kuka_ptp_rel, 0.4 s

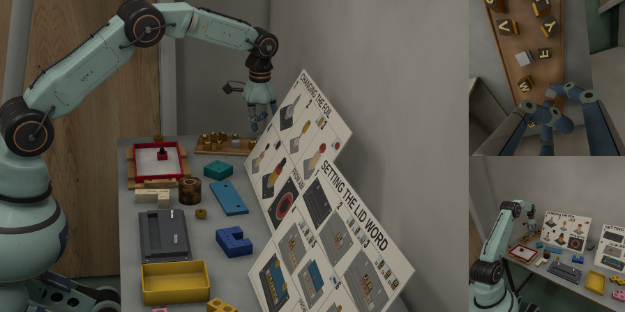R joints -17 35 65 -3 68 -25, 573 172 48, 0 1 -100, 74 67 0, 33, tips 0 28 102, 20 11 147, -20 12 147. Torso joints 136. Base. Camera 183 -1805 901, 15 89 -42, 99 -16 1

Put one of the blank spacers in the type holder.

PTP_REL {A1 0.14, A2 0.70, A3 1.14, A4 -0.01, A5 -1.85, A6 -0.05}
GRIP(32.6)
